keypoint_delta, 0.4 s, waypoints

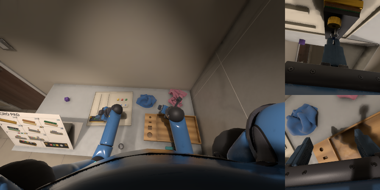R 163 678 311, 2 86 50, 92 18 -34, 94. L -340 782 300, -78 63 2, -3 -1 -100, 2. Base. Camera 841, 0 84 54, 100 0 0

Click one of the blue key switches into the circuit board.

R500500501 L498499500502500505502500496 B500500500
